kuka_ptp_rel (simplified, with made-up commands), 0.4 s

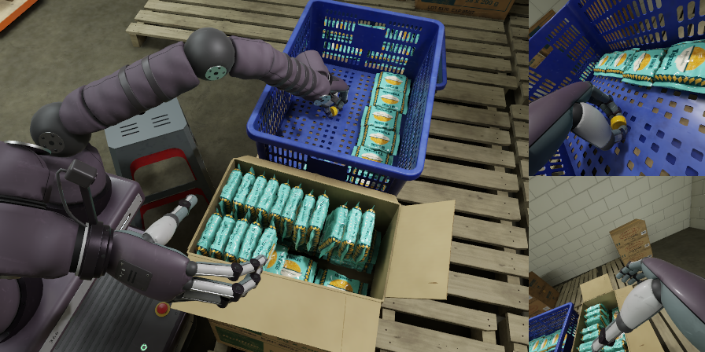R joints 50 -27 75 122 32 11 45, 514 18 1048, 35 77 -53, 90 -43 -4, 114, tips 15 -24 137, 21 109 141, 4 109 141, -13 110 136, -28 111 118. L joints 20 54 -37 74 -3 11 26, 556 719 608, 0 0 -100, -54 -84 1, 5, tips 17 -34 139, 21 -52 140, 4 -55 141, -12 -48 136, -27 -51 121. Torso joints 329. Camera 654 -202 1538, -19 54 -82, 94 33 0

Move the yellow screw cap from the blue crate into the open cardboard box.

L: PTP_REL {A1 -2.29, A2 -5.14, A3 -0.99, A4 1.20, A5 -0.84, A6 3.96, A7 -0.95}
L: GRIP(0.0)
